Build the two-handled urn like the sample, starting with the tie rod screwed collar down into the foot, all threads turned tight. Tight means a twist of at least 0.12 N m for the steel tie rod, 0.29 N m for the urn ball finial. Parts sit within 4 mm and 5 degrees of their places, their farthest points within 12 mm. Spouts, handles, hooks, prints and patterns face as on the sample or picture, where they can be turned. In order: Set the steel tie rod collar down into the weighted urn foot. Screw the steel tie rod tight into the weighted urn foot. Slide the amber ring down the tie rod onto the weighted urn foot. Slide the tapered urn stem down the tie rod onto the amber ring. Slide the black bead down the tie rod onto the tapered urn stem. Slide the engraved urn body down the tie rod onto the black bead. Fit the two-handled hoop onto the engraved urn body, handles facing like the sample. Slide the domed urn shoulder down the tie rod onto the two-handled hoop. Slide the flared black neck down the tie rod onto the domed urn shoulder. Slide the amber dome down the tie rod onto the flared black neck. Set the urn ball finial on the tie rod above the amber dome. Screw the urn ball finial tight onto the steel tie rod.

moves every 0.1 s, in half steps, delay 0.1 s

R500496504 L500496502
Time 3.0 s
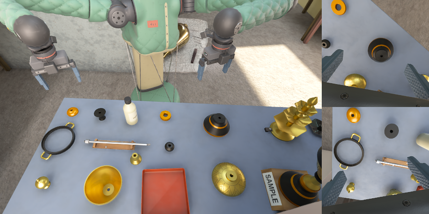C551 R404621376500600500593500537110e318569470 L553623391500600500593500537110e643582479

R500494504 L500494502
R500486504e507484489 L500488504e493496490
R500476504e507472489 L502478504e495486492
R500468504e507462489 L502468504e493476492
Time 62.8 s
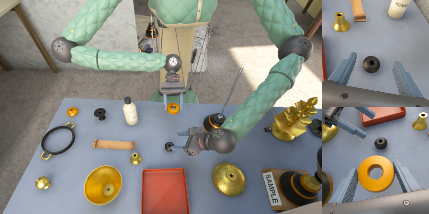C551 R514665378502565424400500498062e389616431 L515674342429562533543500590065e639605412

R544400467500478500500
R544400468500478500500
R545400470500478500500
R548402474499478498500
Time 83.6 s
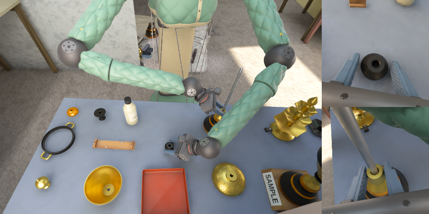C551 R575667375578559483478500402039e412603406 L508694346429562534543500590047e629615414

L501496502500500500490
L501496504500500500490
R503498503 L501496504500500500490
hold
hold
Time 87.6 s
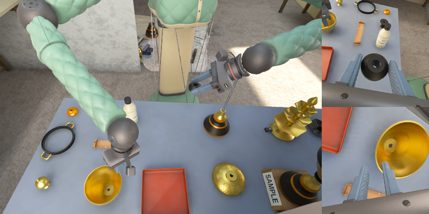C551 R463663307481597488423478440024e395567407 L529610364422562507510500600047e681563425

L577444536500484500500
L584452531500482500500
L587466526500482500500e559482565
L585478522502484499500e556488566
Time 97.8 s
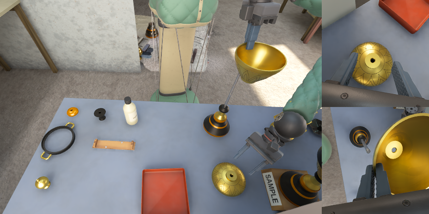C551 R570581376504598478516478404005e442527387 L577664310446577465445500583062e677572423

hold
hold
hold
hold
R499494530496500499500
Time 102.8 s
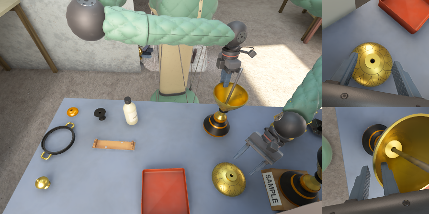C551 R570636392504597478516477404021e446558383 L576664310447577465445500583062e677572423

R495430516
R492438513500510500500e496470501
R485456507499526498500e494482502
R465474495497542499512e478496505
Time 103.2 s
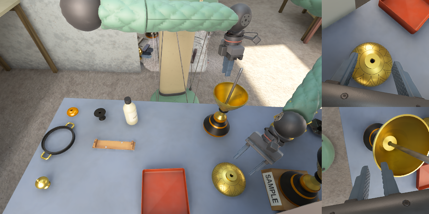C551 R569624395504597477513477403021e445550384 L576664310447577465445500583062e677572423

R435482482496554499500e453502511
R412486470495558497500e429502520
R401496468494554496500e416510526
R391504464494550496500e406516533
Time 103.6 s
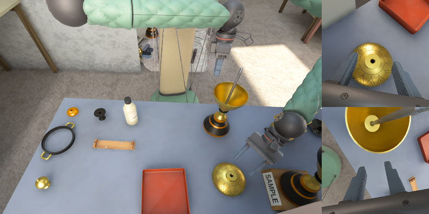C551 R554620390496597474472474408033e436548386 L576664310446577465445500583062e677572423

R391508464493544498500e411514536
R393514464493540498500e412514540
R396514465493536498500
R396514465493534498500
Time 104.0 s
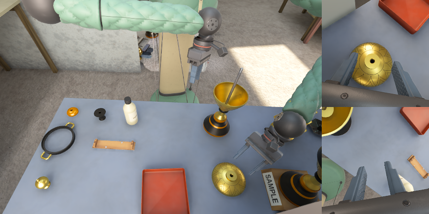C551 R531623382489596472443472423033e415550395 L576664310447577465445500583062e677572423

R394516466493532498500 L499498503
R397516469493530498500e424514550
R397518469493530498500e427510552
R395520469492530496500e430512555
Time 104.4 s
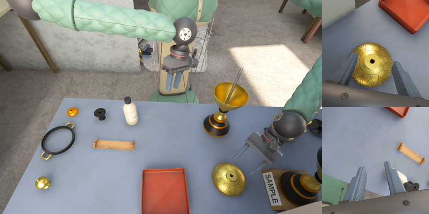C551 R511626375485595471427470438033e396553406 L576664310447577465445500583062e677572423

R395520469492530496500
R400518472493528498500
R400520472491528499500
R398522473491528497500e452514554
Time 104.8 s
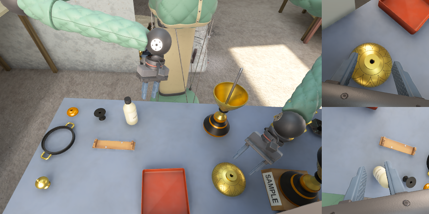C551 R487631368481593470415469458033e379556420 L576664310447577465445500583062e677572423

R398524473491528497500e454510553
R399524475491528497500e463512548
R399526476491528497500e465514547
R399524476491528497500e470510544
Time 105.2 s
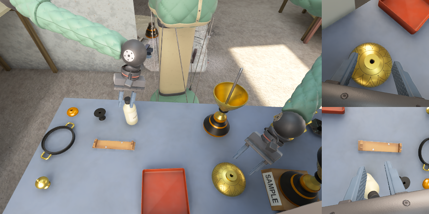C551 R461638360476592468406470483033e367558435 L576665310447577465445500583062e677572423

R399524476491528497500
R399526476489528497500
R398528477488530496500
R401528480488530496500
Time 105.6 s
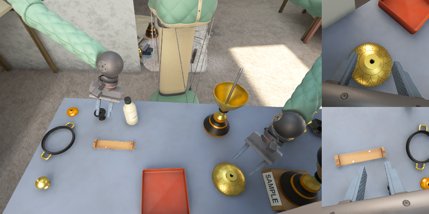C551 R438645355472590467404472506033e359560447 L576664310447577465445500583062e677572423

R401532480486530496500e487508525
R401534480486532496500e490506520
R401536480485534494500e494510515
R403540482484534495500e497514509
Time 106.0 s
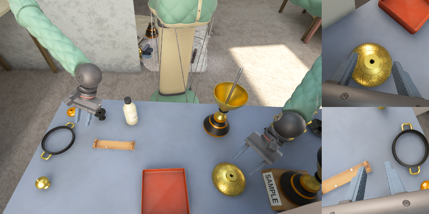C551 R418652350468588466407477528033e354561456 L576664310447577465445500583062e677572423

R404544483482538496500e499516504
R410550483479542492500e503520497
R419558485474546492500e508522487
R441556488477542493500e513526477
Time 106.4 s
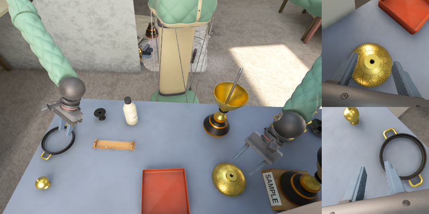C551 R395664345461585464421489560033e352564461 L576664310447577465445500583062e677572423

R465544490481534494500e516524472
R486524496489520497500e513514475
R498508501494508500500
hold
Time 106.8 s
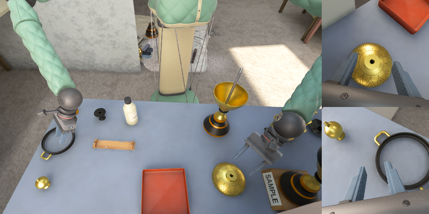C551 R388673343456582464436500577033e353567459 L576665310447577465445500583062e677572423

R501494504500500500500
hold
hold
hold
hold
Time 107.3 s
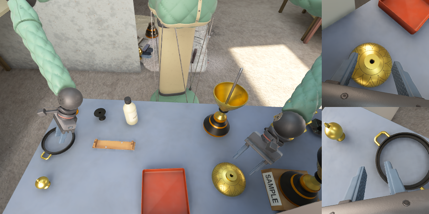C551 R388673343456582463436500577033e353567459 L576664310447577465445500583062e677572423

R505496503
R507494502
hold
hold
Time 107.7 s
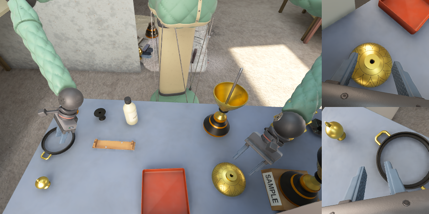C551 R388673343456582463436500577033e353567459 L576664310447577465445500583062e677572423

hold
R496522499
R488548496
R485562492
R487564492
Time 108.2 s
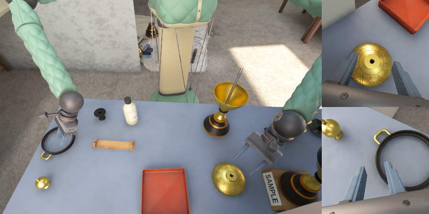C551 R387679342456582463436500577033e354569457 L576664310447577465445500583062e677572423

R489556493
R490544495
R495528497
R497518499e518510471
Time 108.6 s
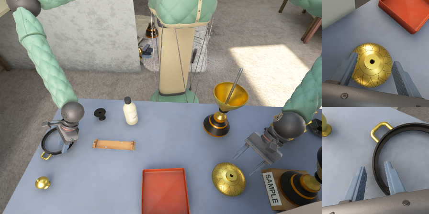C551 R384692340456582463436500577033e357574453 L576664310447577465445500583062e677572423

R498506501e515510476
R501498502501500502500e513510481
R501498504
hold
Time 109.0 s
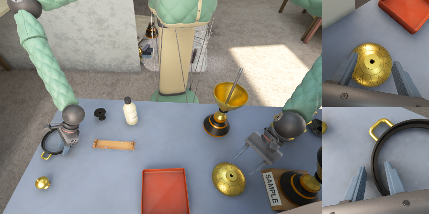C551 R383695340456582464436500577033e358575451 L576664310447577465445500583062e677572423

hold
hold
R501496502500500500467
hold
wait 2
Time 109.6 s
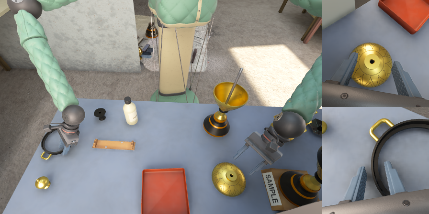C551 R383695340456582464436499577029e358575451 L576664310447577465445500583062e677572423

hold
hold
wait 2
R510476505
R523456507500496500500
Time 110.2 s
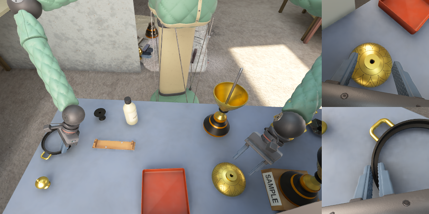C551 R383695340456582464436500577011e358575451 L576664310447577465445500583062e677572423

R546436510500484500500
R564424515500472500500
R581418515501460502500
R587422515501454502500e491476511
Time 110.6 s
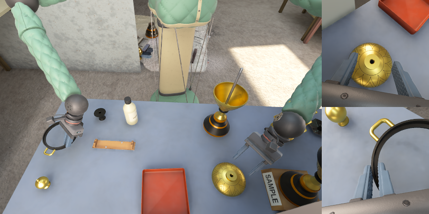C551 R394681342462582457425500566011e355571456 L576664310447577465445500583062e677572423

R592428518500450500500e493480511
R590432519500450500500e493482511
R595432519500448500500e496482506
R595432519500452500500
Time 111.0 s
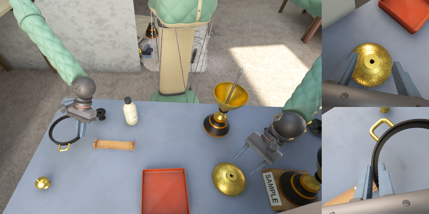C551 R415666345481582446406500533011e352565462 L576664310447577465445500583062e677572423

R594434522500456500500
R596434523500456500500
R595434521500456500500
R595436521500458500500
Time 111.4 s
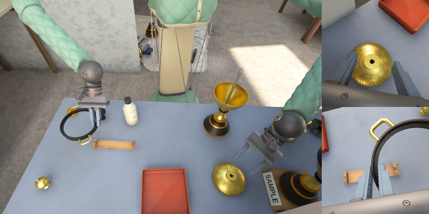C551 R435652350501582443400500499011e350562465 L576664310447577465445500583062e677573423

R597436525500460500500e511484471
R599436526498458501500
R595438525499460503500
R595440525501462502500
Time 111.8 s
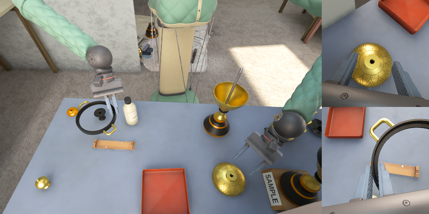C551 R456639355519582446405500468011e351559462 L576664310447577465445500583062e677572423

R597438525500460500500
R597440527500460500500e525482448
R598440529500460500500e529478442
R595440527498460501500e531482441
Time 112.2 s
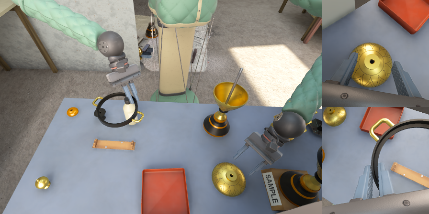C551 R477627360534582454419500441011e355556455 L576664310447577465445500583062e677572423

R599440531498460501500e536482437 Le487516494
R599440531500460500500e539478434
R596442529500458500500e543480433
R598444529498456501500e548478429
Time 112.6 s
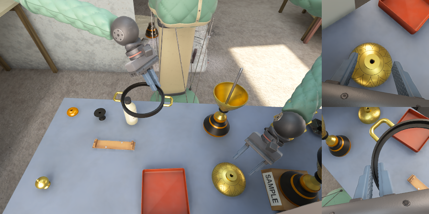C551 R496616365545582465438500421011e361551444 L576664310447577465445500583062e677572423

R596446529498458501500
R597444531500456500500
R600446534500452500500
R600448534498450501500e573484421
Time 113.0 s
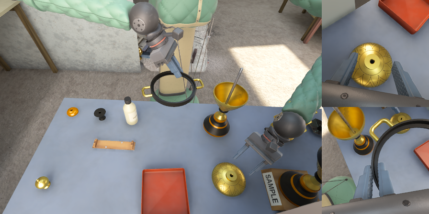C551 R520603372555582485473501404011e371547430 L576664310447577465445500583062e677572423

R597452533497448499500e578486424
R601452536499444498500e587492420
R596460536500440500500
R587468532498438501500
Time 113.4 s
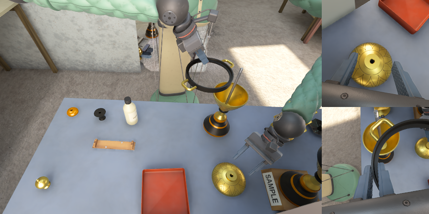C551 R541594380557582508514501401011e387543414 L576664310447577465445500583062e677573423

R576480532497436499500
R562490528499436498500
R544504523499438498500e588528448
R527514518499442498500
